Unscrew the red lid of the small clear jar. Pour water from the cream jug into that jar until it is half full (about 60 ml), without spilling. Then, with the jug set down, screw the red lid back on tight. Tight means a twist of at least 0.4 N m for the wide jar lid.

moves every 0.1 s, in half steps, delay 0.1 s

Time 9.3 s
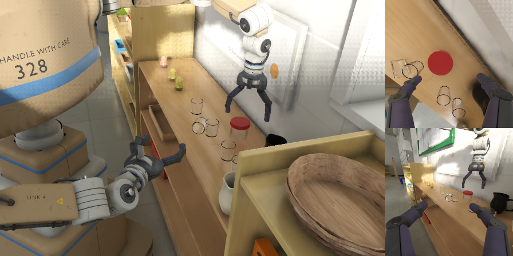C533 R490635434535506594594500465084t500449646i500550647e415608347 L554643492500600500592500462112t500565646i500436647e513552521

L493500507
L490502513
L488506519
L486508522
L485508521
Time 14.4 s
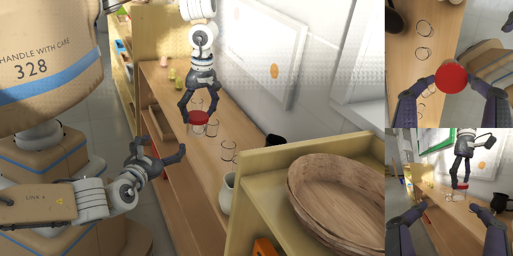C533 R490635434535505594594500465084t500449646i500550646e415608347 L513630463500600500411500454058t500542646i500468646e509533511

L462490467500558500500
L462490467500558500500
L462490467499556502500
R500498507 L464490471499550502500
R503498514 L470492477500544500500
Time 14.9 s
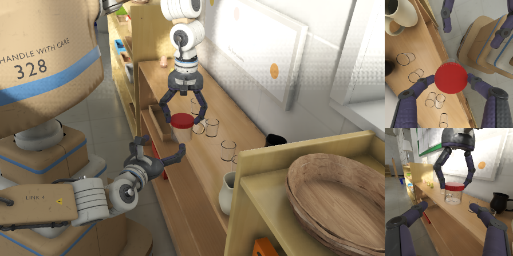C533 R490635434535505594594500465084t500449646i500550646e415608347 L502628454500600500400500507058t500542646i500468646e507530502

R507498523 L479494485500532500500
R511498532 L486494489500520500500
R513500541
R514500546 L497496498500502500500
R513500543
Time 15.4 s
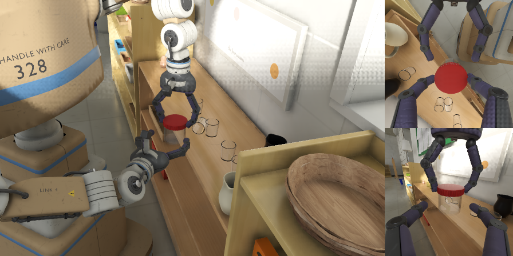C533 R493635442534505594594500466084t500449646i500550647e419609352 L498627450500600500404500528058t500542646i500468646e505529497

R510498537
R508498526 L499498502
R504498517
hold
R499498502
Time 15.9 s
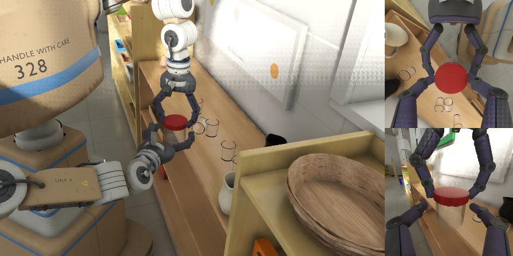C533 R496635450534505594594500465084t500449646i500550646e423610359 L498627450500600500404500528058t500542646i500468646e505529497

hold
R497498501503500499500
hold
R498496499500500500500
hold
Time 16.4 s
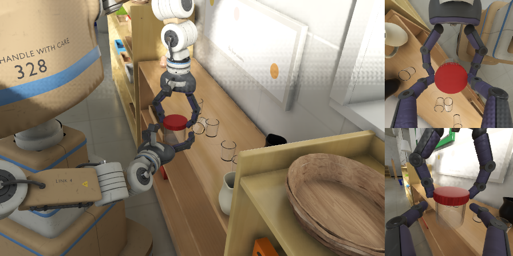C533 R496636450535504594594500465084t500449646i500550646e422610360 L498627450500600500404500528058t500542646i500468646e505529497

hold
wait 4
R499498502t500511500i500488500
R502498501
Rt500509500i500488500
Rt500505500i500488500
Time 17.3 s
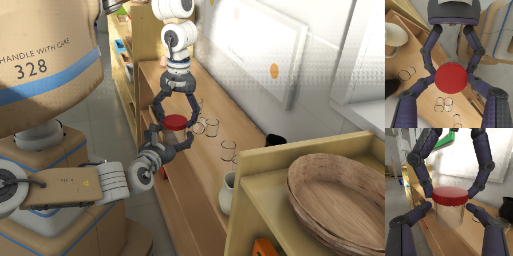C533 R497636449535505594594500465068t500457646i500542647e423610360 L498627450500600500404500528058t500542646i500468646e505529497

R497496501t500510500i500490500
Rt500501500i500497500
Rt500508499i500485497 L500498500
Rt500517496i500470491
Rt500525493i500461485
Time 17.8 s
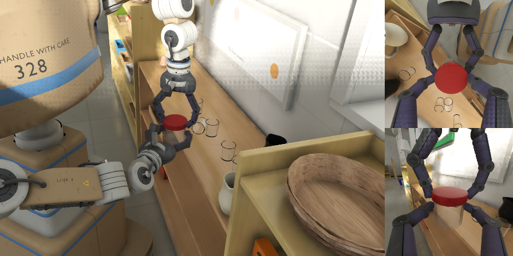C533 R497635449535505594594500465056t500463646i500536647e423610360 L498627450499600500404499528058t500542646i500468646e505529497

Ri500462486
Rt500527492i500459485
hold
hold
L499496502498494499500
L499496502498484499500
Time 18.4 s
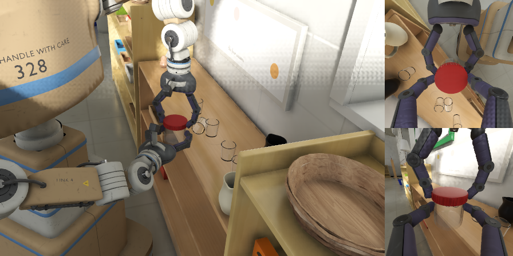C533 R497635449535505594594500465053t500466645i500535646e423610360 L498627450499600500404499527058t500542646i500468646e505529497

L499498502500476500500
L499498502501468498500
Rt500523493i500457483 L499498502501462498500e499500497
L499498502500456500500
L500496504500452500500
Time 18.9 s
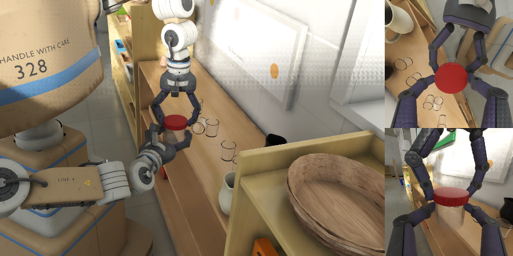C533 R496635450533505594594500467051t500469644i500536647e423610360 L498627451500600500400500501057t500542646i500468646e505530497

L500496504500454500500
Rt500520495i500456482 L499498502501470498500
L497498501501486498500
hold
hold
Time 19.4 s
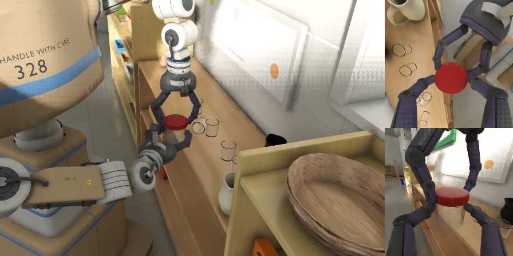C533 R497635450533505594594500467051t500469644i500536647e424609360 L499627451500600500403500476057t500542646i500468646e506530498

L499498502500474500500
L500498504500448500500
L499496506500424500500
L497496505501404498500
Rt500523494i500460484 L495496504501396498500e503506499
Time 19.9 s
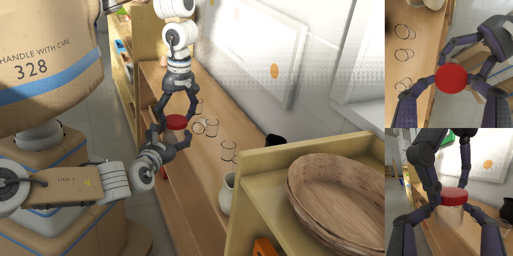C533 R497635450534505594594500466051t500467645i500534647e424610360 L498627452499600499417499444058t500542646i500468646e507532499

L495496504501394498500
L495496504500396500500
L493498503500396500500
L493496503502396501500
L493496500502396501500
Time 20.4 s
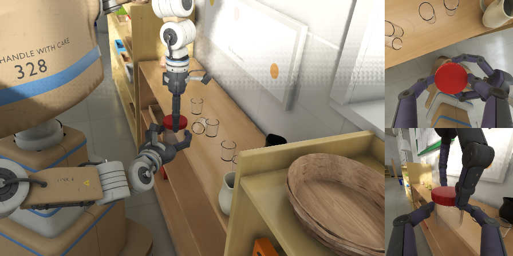C533 R497635450534505594594500466051t500466645i500534647e423610360 L497627452500600499510499401058t500542646i500468646e508535501

Rt500522494i500462485 L494496499501394498500e501506494
L494496499501394498500e496496491
L494496499500396500500e494490491
L495496497500396500500
L496496495500396500500
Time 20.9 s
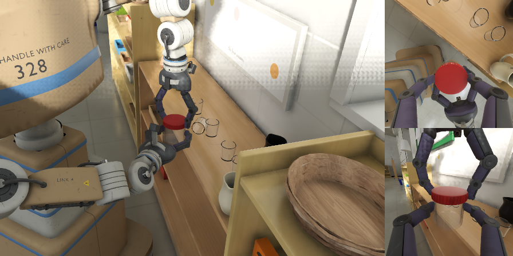C533 R497635450534505594594500465051t500466645i500534647e423610360 L496627452500600500584500446058t500542646i500468646e508535500

L496496495500396500500e502504497
L498496496500394500500e495492492
L498496496500394500500
L499496494500396500500e500504496
L500498496500394500500
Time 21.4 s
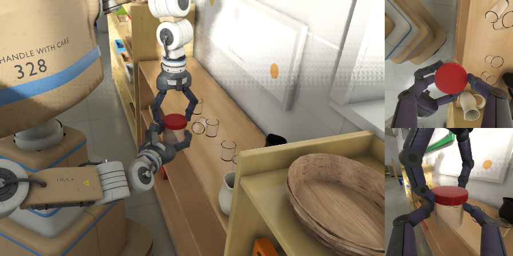C533 R497635450534505594594500466051t500466645i500534647e423610360 L496627451500600500587500550058t500542646i500467646e508535499

L502496497500396500500e496494495
L502496497500394500500t500475495i500537487
L501496498500394500500e501502498
L503496499500398500500
L503498499500414500500
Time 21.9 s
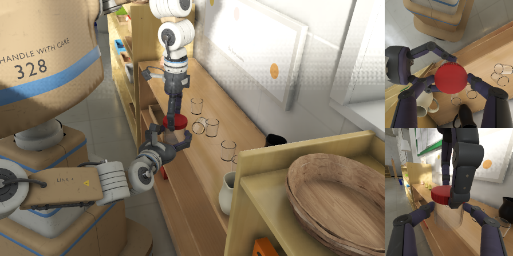C533 R497635450534505594594500466051t500466645i500534647e423610360 L497626450500600500507500600058t500542646i500467646e508535498

L503498499500432500500e495490497
L502494501500464500500
L497490501500488500500
L498490499
L498492499
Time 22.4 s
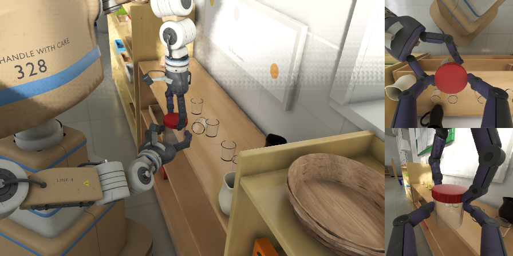C533 R497635450535505594594500465051t500466645i500534647e423610360 L497626450499600500466500594058t500542646i500468646e507534498

hold
hold
hold
L501492503
L504484505
L516476512501502498500
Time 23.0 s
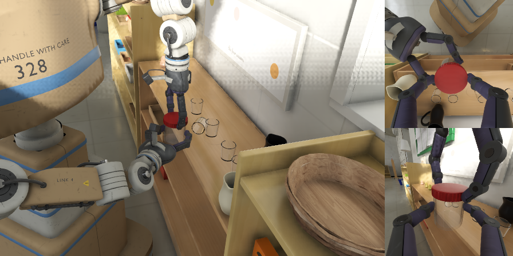C533 R497635449535505594594500465051t500466645i500534647e423610360 L497625450499600500466500594058t500542646i500468646e507533498

L531472522501504498500
L549472535500506500500
L563478546500506500500
L573494554500508500500e503500549
L573512557500510500500e505510541
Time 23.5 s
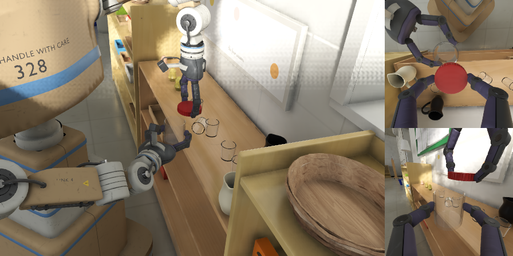C533 R497635450535505594594500465051t500466645i500534647e423610360 L506619456500600500469500595058t500542646i500467646e507531508

L573530557501508498500e510522534
L569544556501508498500
L565552554501510498500
L564556553499510497500
L560562551499508497500e514554516
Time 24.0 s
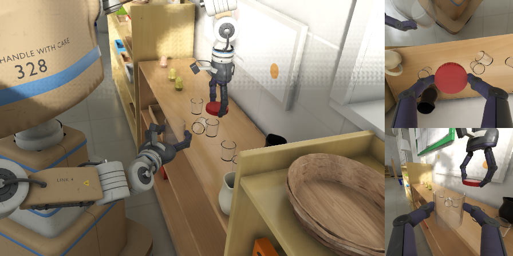C533 R497635450535505594594500465051t500466645i500534647e423610360 L529629473499600500478500598058t500542646i500467646e510537519

L557568549501508498500e514558511
L550574540501508498500e514562499
L543578533499508497500e509564494
L534576528499508497500e511566490
L529568522501508498500e503560483
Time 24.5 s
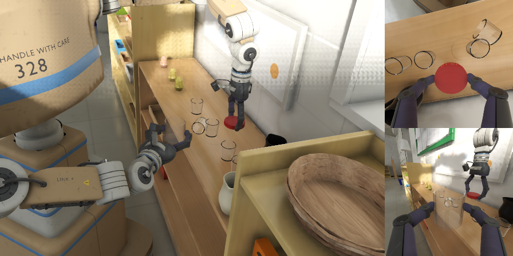C533 R497635450535505594594500465051t500466645i500534647e423610360 L545649485499600500486500599058t500542646i500467646e513552521

L519556514
L509542508499502497500
L503528502499502497500
L498516499
L497510498
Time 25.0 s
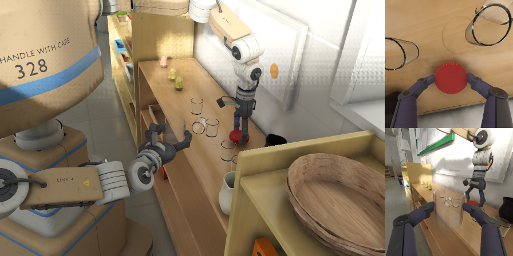C533 R497635450535505594594500465051t500466645i500534647e423610360 L550664489500600500490500600058t500542646i500467646e514564518

L497504498
hold
L497496501
L497496501
hold
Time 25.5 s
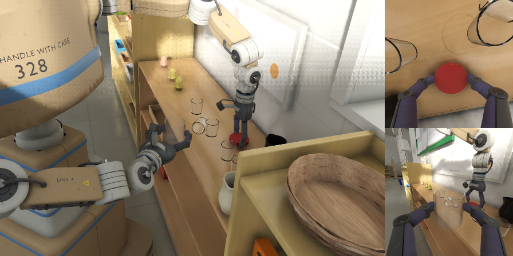C533 R497635450535505594594500465051t500466645i500534647e423610360 L550666489500600500490500600058t500542646i500467646e514565518

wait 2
Lt500487498i500520495
Lt500499500i500501500
Lt500502500i500498500
Lt500504500i500496500
Lt500510500i500486500
Lt500510500i500484500
Lt500504500i500489500
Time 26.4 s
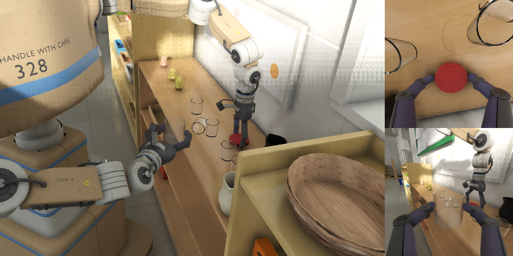C533 R497635450535505594594500465051t500466645i500534647e423610360 L550666489500600500490500600075t500550646i500458647e514565518

Lt500497500i500497500
hold
hold
L498488499t500506500i500494500
L499478497500504500500
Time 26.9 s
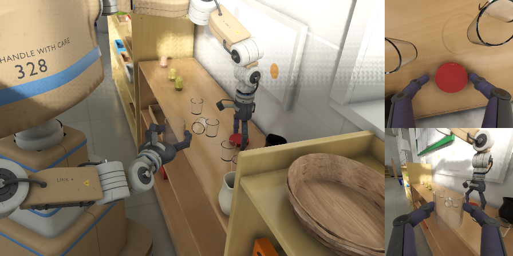C533 R497635450535505594594500465051t500466645i500534647e423610360 L550666489500600500490500600081t500549646i500452647e514565518

L501460491496516502500
L505444484492528502500
L510430473487544502500
Ri500461484 L511420460485560502500i500499500
L507416446482570503500
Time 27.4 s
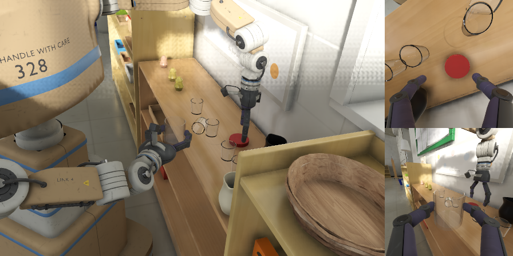C533 R497635450535505594594500465051t500466645i500534647e423610360 L552652484498600493517508598093t500556646i500446647e514558519

L501422437478576501500e501474463
L492432429476576497500e499482467
L483442421475576494500
Rt500524494 L477456415475576492500
L474472412471576489500
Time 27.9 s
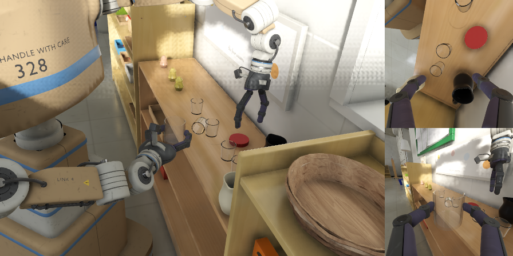C533 R497635450535505594594500465051t500465645i500533646e423610360 L552635467490597478572522566094t500556646i500445647e513549512

L472494412471572487500
L471512409469572486500
L473522406468572483500
L478526409468566480500
L481526416468560480500
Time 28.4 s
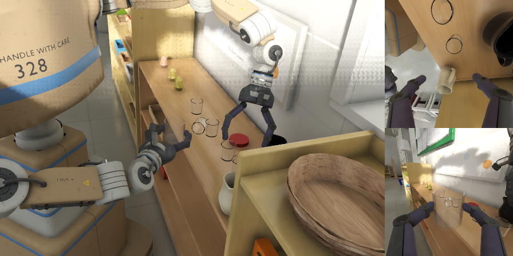C533 R497635450535505594594500465051t500465646i500533646e423610360 L545635442480591463598520497094t500556646i500445647e513551501

L487522429471550482500
L492514448479536485500
L492508467487522490500
L495502485493510496500
hold
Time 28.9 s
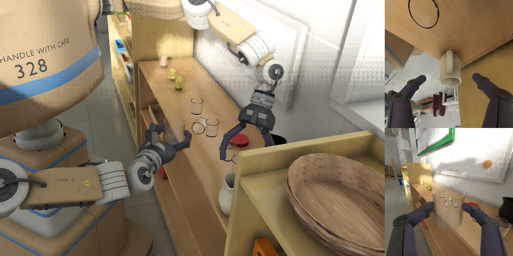C533 R497635450535505594594500465051t500465646i500533646e423610360 L542640424474584453588501453094t500556646i500445647e510560490

hold
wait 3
L494496501
L493496503
hold
hold
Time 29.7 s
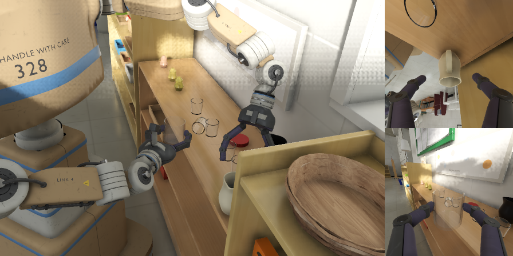C533 R497635450535505594594500465051t500465646i500533646e423610360 L542640424474584452588500452094t500556646i500445647e510561490

hold
L495506497500498500500
L492516490500496500500
L487530483500496500500
L484540476500496500500
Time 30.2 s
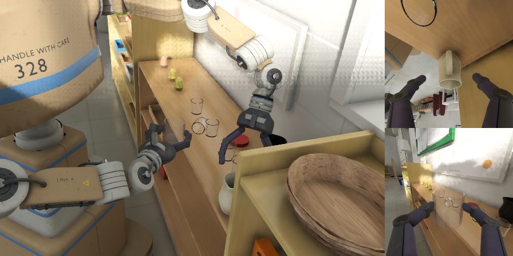C533 R497635450535505594594500465051t500465646i500533646e423610360 L541643422475584452589500454094t500556646i500445647e510562489

L482546475
L482544475
L484538476
L485530482499498497500
L488520488
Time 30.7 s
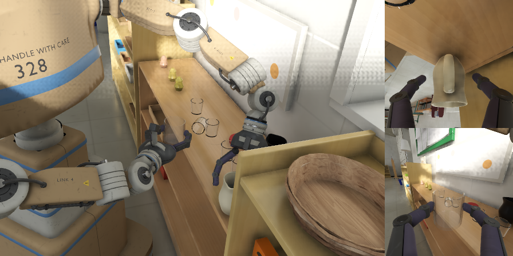C533 R497635450535505594594500465051t500465646i500533646e423610360 L538656415475584452589501455094t500556646i500445647e505574481

L493512493
L494504499500500500500
hold
hold
L493494503
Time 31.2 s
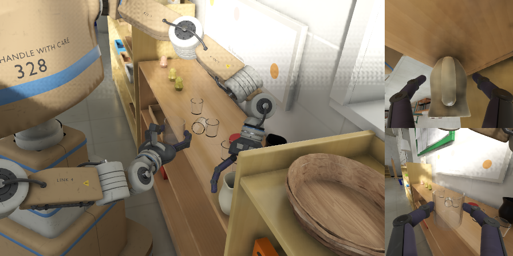C533 R497635450535505594594500465051t500465646i500533646e423610360 L537659414476584451590500456094t500556646i500445647e503578478

hold
hold
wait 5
L493496500t500487500i500511500
L491496499
L491496499i500511500
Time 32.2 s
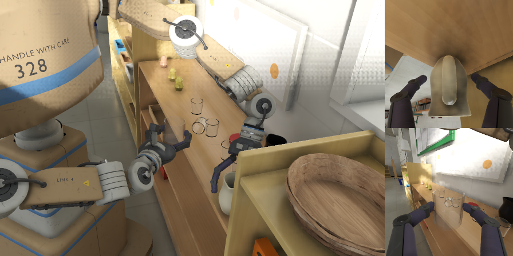C533 R497635450535505594594500465051t500465646i500533646e423610360 L537659413476584451590500456082t500549646i500450647e503578478

Lt500496500i500511500
Lt500505501i500504500
Lt500494500i500518498
Lt500482498i500532493
Lt500476497i500537490
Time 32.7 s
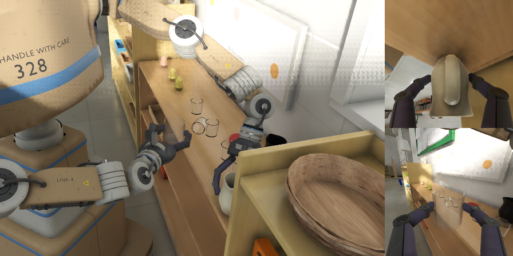C533 R497635450535505594594500465051t500465646i500533646e423610360 L536659413476584451590500456070t500546646i500460647e503577478

Lt500474496i500540488
Lt500470494i500541487
hold
hold
L495492504
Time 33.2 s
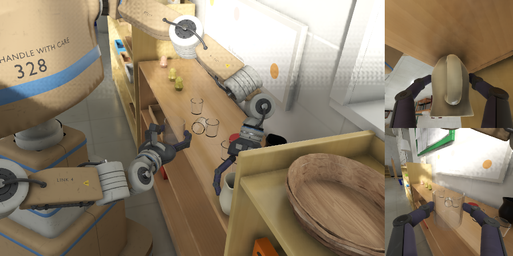C533 R497635450535505594594500465051t500465646i500533646e423610360 L536659413476584451590500456067t500545646i500461647e503577478

L494488506
L492478509
L491468515500498500500
L488456523
L483444532500498500500
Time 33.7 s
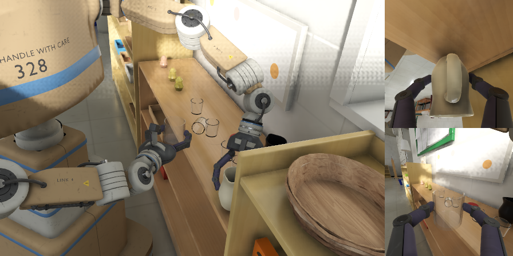C533 R497635450535505594594500465051t500465646i500533646e423610360 L535655415477584451590500457067t500545646i500461647e506572482

L478434543500496500500
L476430551
L471426559502496501500
L467428565502496501500e504442582
L468434567502496501500e499446579
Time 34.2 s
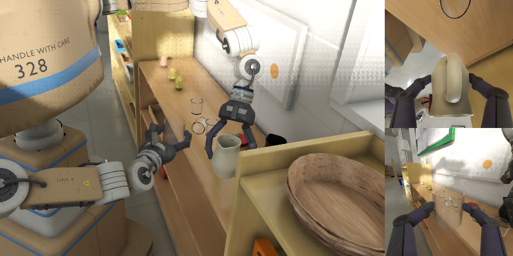C533 R497635450535505594594500465051t500465646i500533646e423610360 L531639427479584451592499460067t500545646i500461647e513556504

L468436572501496503500
L464444574501496503500
L460450576502496501500
L458458580502496501500
L455468580502496501500
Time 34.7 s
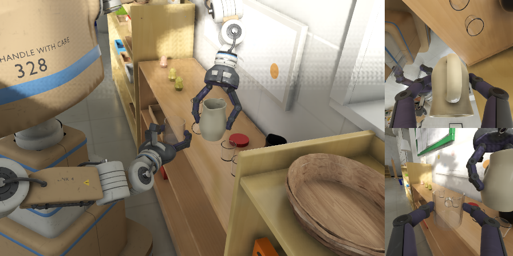C533 R497635450534505594594500465051t500465646i500533646e423610360 L522624446482585450593499465067t500544646i500461647e510544529

L455484578502496501500
L454494575503496502500
L456500564506496501500
L460504553510498499500
L469508539517498496500
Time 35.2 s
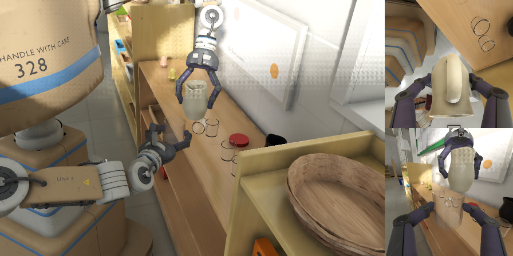C533 R497635450535505594594500465051t500465646i500533646e423610360 L510621469485586451595499469067t500544646i500461647e501545552

L473510528520498494500
L480506514526500492500
L486502503529500492500
L491500495530500490500
L494498491528500489500
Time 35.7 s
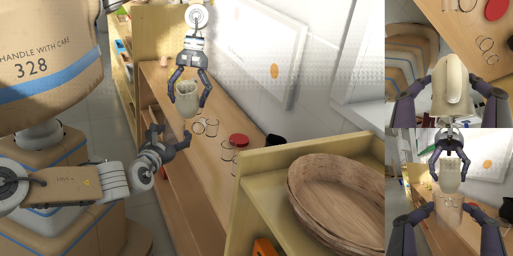C533 R497635450535505594594500465051t500465646i500533646e423610360 L505624474491595469595499470067t500545646i500461647e502541547

L493496489528500489500
L493496489527500491500
L495496490524500491500
L494494491521500492500
L494494491521500492500
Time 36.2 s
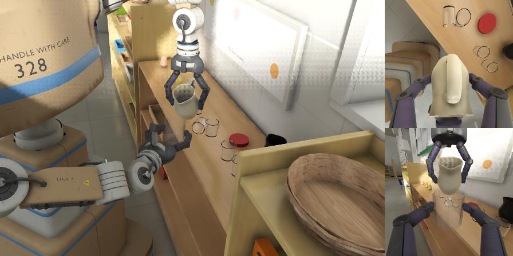C533 R497635450535505594594500465051t500465646i500533646e423610360 L504625472501600496595498470067t500545646i500461647e507532525

L495494490519500493500
L494494491516500493500e493486442
L494494494513502494500e490484452
L496494495510500495500e491488461
L498494496508500498500
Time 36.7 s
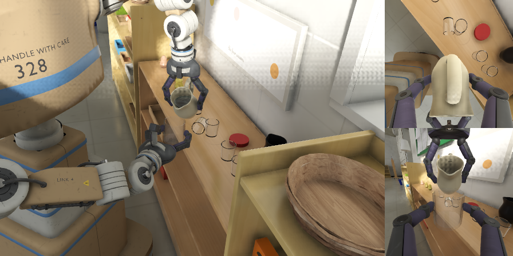C533 R497635450535505594594500465051t500465646i500533646e423610360 L503624470508599512595496469067t500545646i500461647e506527509

L497496498506500499500
L497496498503500499500
hold
hold
hold
